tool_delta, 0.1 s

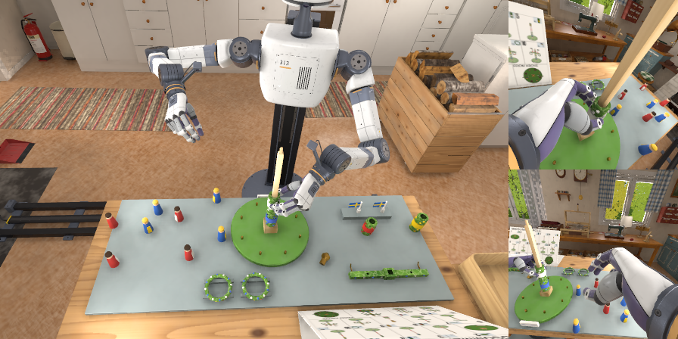R -152 577 692, 54 74 -40, -19 -35 -92, 36, tips 15 21 125, 23 72 126, 6 73 126, -10 40 66, -21 39 60. L 96 711 542, -79 61 9, 10 -1 99, 28, tips 15 -23 125, 24 -66 126, 6 -66 126, -10 -43 56, -22 -42 51. Base. Camera 891, 3 72 69, 100 -4 0

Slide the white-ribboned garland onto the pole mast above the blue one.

R500500500500500500499t500500500i500500500m501500500r500500499l500500500 L500498500500500500485t502486497i499508498m500507497r500501500l501500500
